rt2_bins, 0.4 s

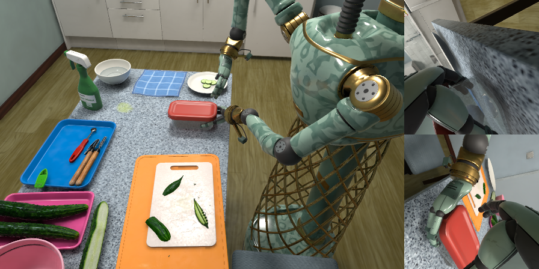R 303 -264 866, 45 -9 -89, 31 95 6, 81, tips 13 -27 93, 18 105 93, 4 106 95. L 351 -214 774, 86 -29 -42, 36 93 10, 71, tips 13 3 105, 17 -81 105, 3 -81 105. Camera 545 622 1466, -16 -73 -67, -98 22 0

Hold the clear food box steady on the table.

0 128 128 128 128 128 128 0 128 128 128 128 128 128 128 128 128 130 167 128 128 128 128 76 128 128 128 128 128 128 128 128 128
